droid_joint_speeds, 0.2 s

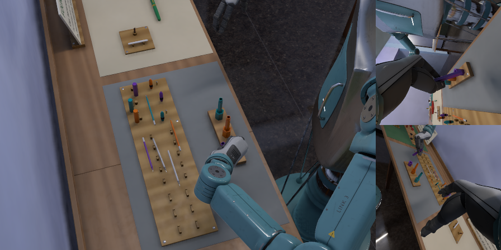R joints 41 52 -30 115 80 -78 -22, 431 -215 205, 0 0 -100, 42 91 0, 96, tips 15 -12 123, 21 106 124, 4 106 125. L joints 23 60 -43 109 118 -54 -125, 361 167 103, 40 -52 -76, 57 79 -24, 0, tips 15 -40 124, 17 -50 125, 7 -45 63. Torso joints 357. Base. Camera 285 791 1097, 15 -55 -82, -96 -27 0

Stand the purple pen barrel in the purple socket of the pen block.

[0.01, 0.00, 0.00, 0.00, 0.00, -0.01, 0.01, 0.00, 0.000, 0.000, 0.000, 0.000, 0.000, 0.000, 0.000, 0.000, 0.000, -0.07, -0.12, -0.04, 0.28, -0.11, 0.03, -0.91, 1.00, 0.000, 0.000, 0.000, 0.000, 0.000, 0.000, 0.000, 0.000, 0.000, -0.004, 0.000, 0.000, 0.00]
